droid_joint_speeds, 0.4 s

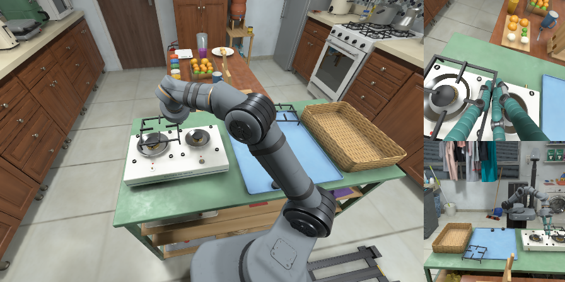R joints 52 -97 38 65 -46 62 161, 637 197 156, 58 3 -82, 71 -51 48, 13. Torso joints 652. Base. Head -10 47. Camera 19 156 665, 67 -12 -73, -17 -98 0

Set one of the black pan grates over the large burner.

[-0.08, -0.10, 0.20, -0.06, -0.11, -0.07, 0.31, 1.00, 0.000, 0.000, 0.000, 0.000, 0.00, 0.00]
